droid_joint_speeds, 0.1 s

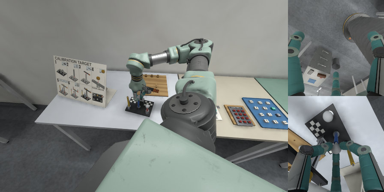R joints 65 86 -77 125 -128 97 146, 326 -431 135, 0 0 -100, 72 70 0, 18, tips 0 -17 145, 15 9 145, -15 9 145. L joints 123 56 -86 117 -111 138 -76, 360 273 430, 0 0 -100, 0 -100 0, 142, tips 0 82 147, 71 -41 147, -71 -41 147. Torso joints 414. Base. Head -59 48. Camera 65 -68 647, 34 -57 -75, -86 -52 0

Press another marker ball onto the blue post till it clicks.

[-0.07, -0.02, -0.04, -0.03, -0.02, -0.11, 0.05, 0.98, 0.000, 0.000, 0.000, 0.000, 0.000, 0.000, 0.000, 0.000, 0.000, 0.00, 0.00, 0.00, 0.00, 0.00, 0.00, 0.00, 0.00, 0.000, 0.000, 0.000, 0.000, 0.000, 0.000, 0.000, 0.000, 0.000, 0.000, 0.000, 0.000, 0.00, 0.00, 0.00]
